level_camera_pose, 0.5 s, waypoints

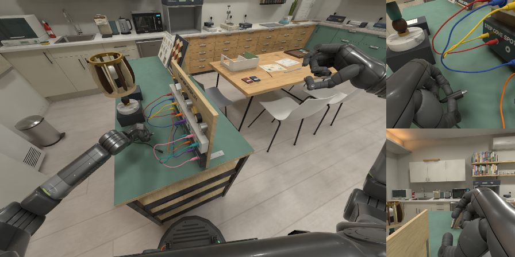R 291 153 346, -82 48 31, -7 -62 78, 15, tips 17 26 107, 17 68 108, 6 44 74, -10 40 66, -22 39 60. L -231 521 432, 40 87 28, 37 13 -92, 1, tips 19 -34 106, 18 -56 108, 6 -45 61, -10 -44 55, -22 -42 50. Base. Head -6 47. Camera 604, 0 73 68, 100 0 0
R573538336418548531493438578015t500500500i500500500m500500500r500500500l500500500 L442630358540587528537513408001t500500500i500500500m500500500r500500500l500500500 B500500500 E500500

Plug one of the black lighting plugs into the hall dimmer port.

Ri500501500 L449632361540587528536513408000t501488493i503512492r499500500l501500500
